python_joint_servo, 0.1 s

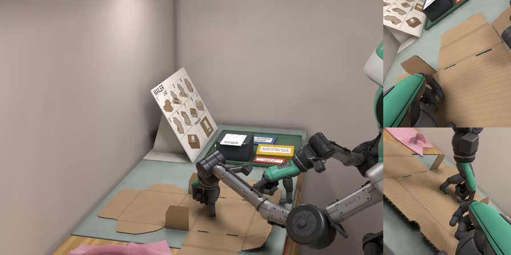R joints 28 35 -45 138 5 -83 45, 429 -55 30, 19 5 -98, 95 24 20, 28, tips 17 16 107, 16 76 108, 6 43 74, -10 40 66, -21 39 60. L joints 59 9 -39 72 56 -75 -36, 598 -18 -1, 2 0 -100, -35 94 -1, 27, tips 16 -18 106, 16 -76 107, 6 -44 74, -10 -40 66, -22 -39 59. Torso joints 178. Base. Camera 240 1416 736, 26 -91 -31, -96 -27 -1
right.servo_j([0.486, 0.616, -0.788, 2.404, 0.084, -1.453, 0.785])
right.gripper.move(0.028)
right.move_thumb(0.017, 0.016, 0.107)
right.move_index(0.016, 0.076, 0.108)
right.move_middle(0.006, 0.043, 0.074)
right.move_ring(-0.010, 0.040, 0.066)
right.move_little(-0.021, 0.039, 0.060)
left.servo_j([1.030, 0.165, -0.674, 1.252, 0.974, -1.301, -0.635])
left.gripper.move(0.027)
left.move_thumb(0.016, -0.018, 0.106)
left.move_index(0.016, -0.076, 0.107)
left.move_middle(0.006, -0.044, 0.074)
left.move_ring(-0.010, -0.040, 0.066)
left.move_little(-0.022, -0.039, 0.059)
torso.move(0.178)
base.move(0.000, 0.000, 0.000)

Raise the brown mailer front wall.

right.servo_j([0.546, 0.586, -0.755, 2.372, 0.141, -1.478, 0.751])
right.gripper.move(0.012)
right.move_thumb(0.014, 0.023, 0.104)
right.move_middle(0.006, 0.043, 0.075)
left.servo_j([1.022, 0.157, -0.683, 1.214, 0.974, -1.288, -0.657])
left.gripper.move(0.029)
left.move_thumb(0.018, -0.017, 0.107)
left.move_index(0.015, -0.078, 0.110)
left.move_little(-0.022, -0.039, 0.060)
torso.move(0.177)
